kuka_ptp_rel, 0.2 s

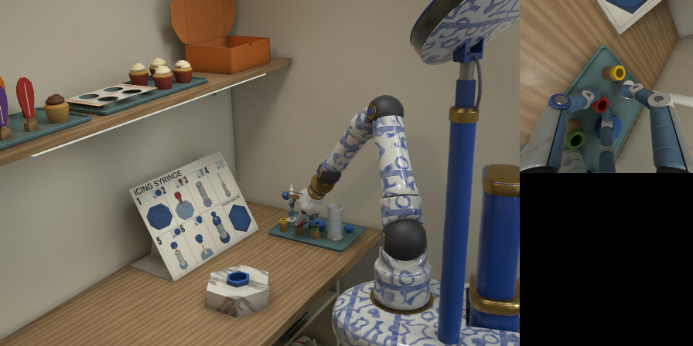R joints 74 32 25 114 1 3 36, 436 -415 57, 49 -32 -81, -13 -95 29, 32, tips 0 -18 146, 26 15 147, -20 13 149. Torso joints 526. Camera -40 1457 940, 29 -89 -35, -96 -29 -4

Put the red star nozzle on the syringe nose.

PTP_REL {A1 0.72, A2 -1.99, A3 0.83, A4 -0.38, A5 0.47, A6 2.34, A7 0.11}
GRIP(28.4)
SET_thumb({thumb_x 0.0, thumb_y -1.2, thumb_z 0.3})
